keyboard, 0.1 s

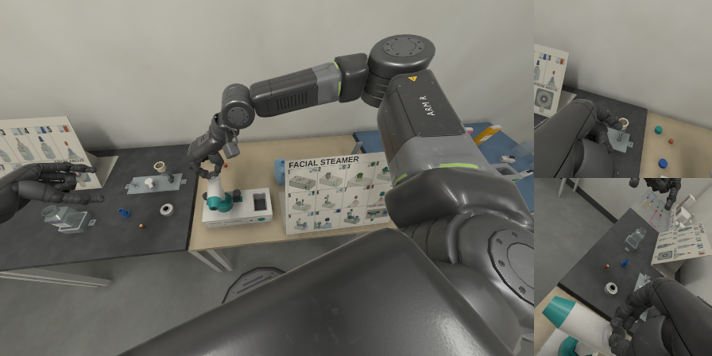R -162 414 312, 0 100 0, -99 0 -12, 9, tips 17 35 122, 24 55 124, 6 63 124, -10 43 56, -22 41 51. L -378 321 214, 56 70 43, 61 0 -79, 54, tips 16 0 125, 15 -93 126, 6 -44 74, -10 -40 66, -22 -39 59. Base. Head -23 54. Camera 691, 0 81 58, 100 0 0

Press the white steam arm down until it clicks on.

R> r2 s1 x9 thumb -1 1 -1 index 0 0 -1 middle 0 0 -1
